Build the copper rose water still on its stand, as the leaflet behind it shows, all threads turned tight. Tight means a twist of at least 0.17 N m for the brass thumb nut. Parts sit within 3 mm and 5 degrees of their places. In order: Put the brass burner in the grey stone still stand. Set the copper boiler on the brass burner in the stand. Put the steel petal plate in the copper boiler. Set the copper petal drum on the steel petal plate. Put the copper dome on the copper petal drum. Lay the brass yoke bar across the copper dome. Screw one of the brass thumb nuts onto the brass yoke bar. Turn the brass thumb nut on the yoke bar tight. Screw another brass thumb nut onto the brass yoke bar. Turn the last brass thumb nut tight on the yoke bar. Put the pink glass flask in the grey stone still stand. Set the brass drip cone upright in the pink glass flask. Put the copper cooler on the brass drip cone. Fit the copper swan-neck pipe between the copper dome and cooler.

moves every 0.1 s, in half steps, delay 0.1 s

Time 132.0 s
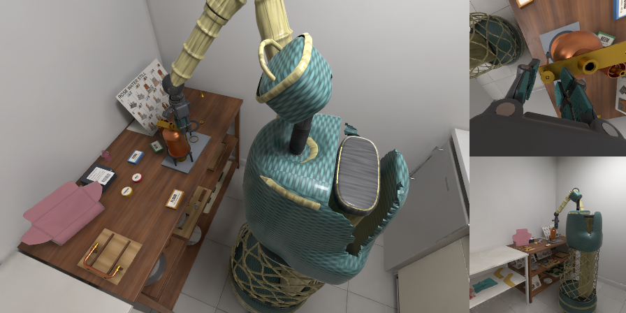C551 R438701452500600500444500583039e517553455

R500486500500496500500
R500462504500490500500
R502452522500482500519
R506464550500472500500e545506555
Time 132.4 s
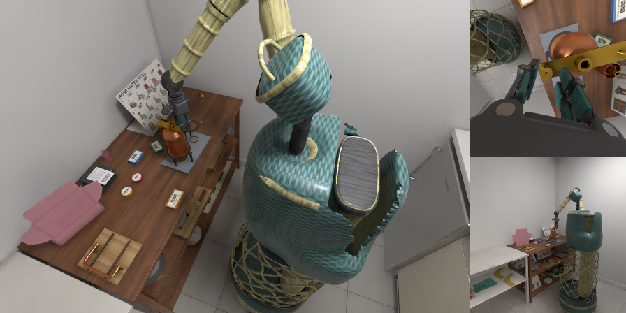C551 R438695454500600500439500579041e523552457

R505490573500464500500e536520577
R505518590500462500500e522534586
R507534595501462498500e514542588
R509536596501464498500e513544585
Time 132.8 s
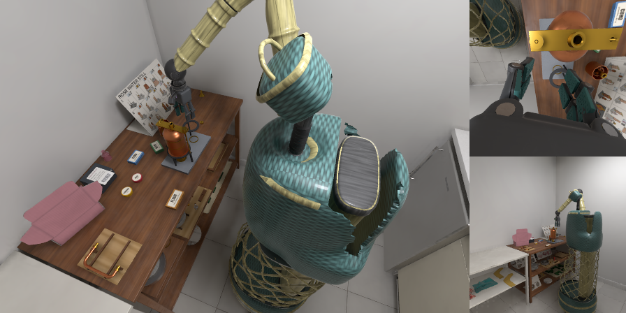C551 R439696472500600499419500559059e529558475

R507536595502464501500e515544581
R507538595502462501500e517548580
R506538597502462501500e521552577
R508538598502464501500e522552574
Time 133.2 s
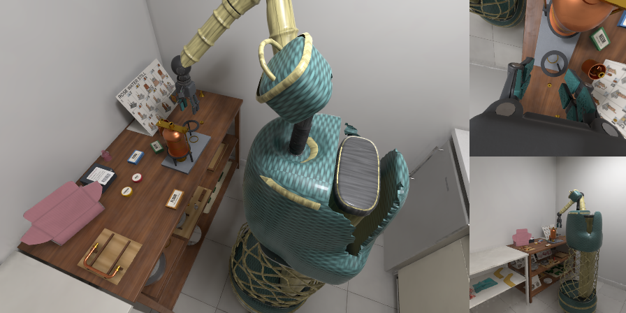C551 R441705493500600499406500535058e533569494

R509536596502464501500e522554569
R507536595502462501500e522556565
R508540594500462500500e520560562
R507548591500462500500e515562560
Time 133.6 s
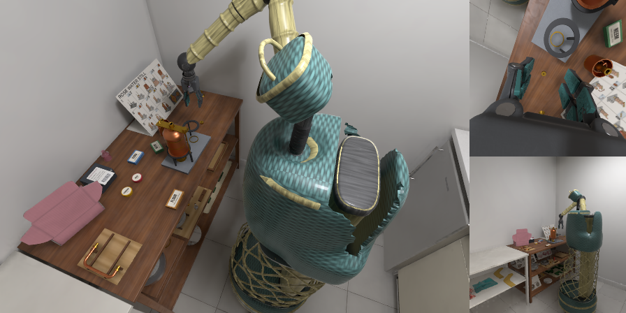C551 R443712511500600499401500511058e538579505

R506562582502464501500e506564556
R505574569502464501500e497564551
R503586551502468501500e485564543
R499596534502472501500e473560535
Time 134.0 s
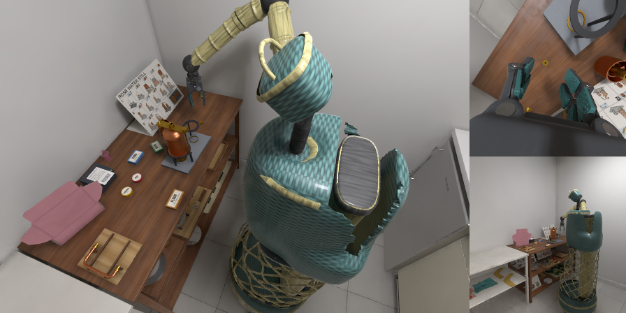C551 R445726528500600499401500484058e540593518

R500602517502476501500e465558529
R500602506502478501500e461552523
R501586498501484503500e464542516
R500562496501490503500e473528509
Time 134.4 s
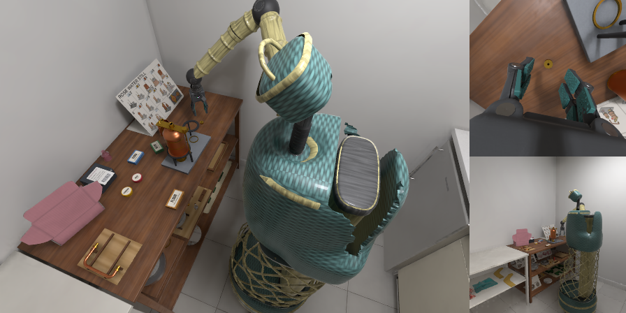C551 R445750533500600499406500466059e531608526

R498538495502492501500e482524508
R499522497e490514504
R501514498500498500500e493506501
R501508498
